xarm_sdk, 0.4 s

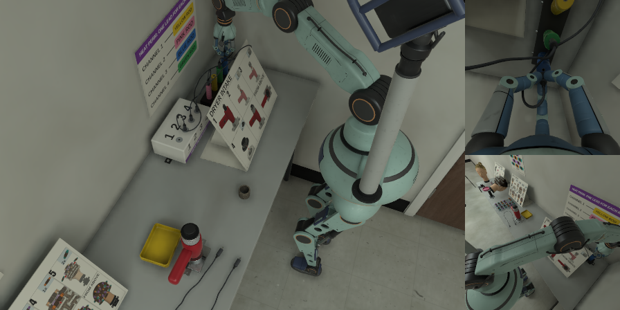R 615 -282 147, 1 -1 -100, 97 -25 1, 6, tips 0 -9 146, 10 5 147, -12 6 146. Base. Camera 53 960 1276, 23 -54 -81, -92 -39 0
arm.set_servo_cartesian([614.6, -281.7, 146.7, 179.4, 0.2, 75.4])
arm.set_gripper_position(38)
arm.move_thumb(0.0, -9.3, 145.6)
arm.move_index(10.0, 5.3, 146.6)
arm.move_middle(-11.5, 5.8, 146.2)
base.move(0.0, 0.0, 0.0)

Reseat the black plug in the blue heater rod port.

arm.set_servo_cartesian([615.5, -281.5, 141.7, 178.7, 0.3, 75.4])
arm.set_gripper_position(144)
arm.move_thumb(0.0, 13.7, 130.6)
arm.move_index(-22.0, -11.7, 119.6)
arm.move_middle(19.5, -11.2, 121.2)
